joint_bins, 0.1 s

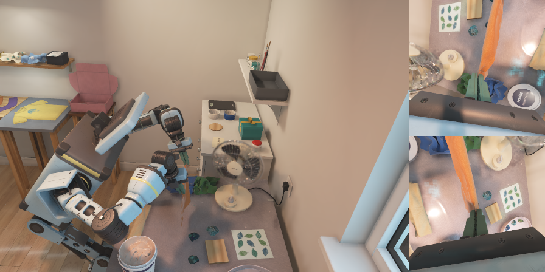R joints 142 44 -77 105 -85 91 -29, 551 -176 254, 35 19 -92, 94 0 35, 3. L joints 144 20 -78 93 -88 91 -17, 553 18 266, 35 -19 -92, -94 1 -35, 2. Torso joints 266. Base. Camera 631 -1145 1129, 0 86 -52, 100 3 6

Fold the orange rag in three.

128 125 128 124 128 128 127 7 128 128 128 126 128 128 125 8 128 128 128 128
